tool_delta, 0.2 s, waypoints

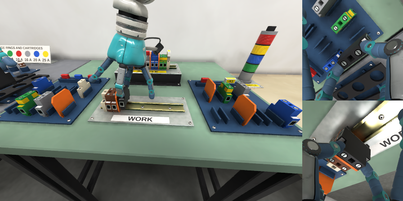R -72 146 255, -25 97 1, -8 -1 -100, 33, tips 0 -22 121, 76 0 122, 0 24 122, -84 0 118. L -375 90 242, 24 97 -1, -6 0 -100, 33, tips 0 22 121, 77 0 122, 0 -24 122, -81 0 120. Base. Head 7 36. Camera 206, 0 59 81, 100 0 0

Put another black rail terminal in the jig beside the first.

R502500510500500500485t500531478i500500500m500456462r499500499 L500500500500500500485t500469479i500500500m500545462r496500497 B500500500
